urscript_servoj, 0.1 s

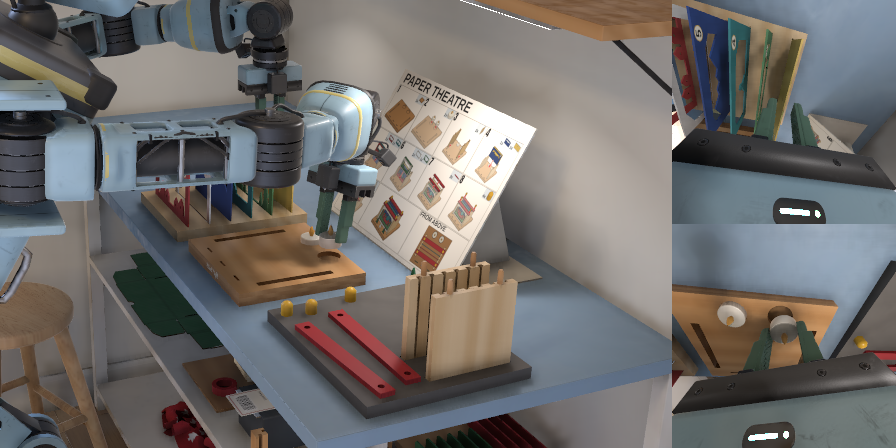R joints 117 2 -91 52 93 -98 26, 586 -38 846, -19 -9 -98, 40 -91 0, 35. L joints 122 44 -83 83 90 -97 -47, 590 291 931, 1 0 -100, 100 7 1, 22. Torso joints 357. Base. Camera -74 -1633 1535, 36 86 -36, 93 -37 3
servoj([2.0444, 0.0375, -1.5907, 0.9053, 1.6277, -1.7099, 0.4574]) # right
rq_move(174) # right
servoj([2.1301, 0.7638, -1.4534, 1.4484, 1.5696, -1.6993, -0.8171]) # left
rq_move(205) # left
set_torso([0.357])
set_base([0.000, 0.000, 0.0000])

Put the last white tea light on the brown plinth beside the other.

servoj([2.0248, 0.0277, -1.5934, 0.8960, 1.6142, -1.6913, 0.4573]) # right
rq_move(185) # right
servoj([2.1309, 0.7646, -1.4527, 1.4498, 1.5700, -1.6993, -0.8165]) # left
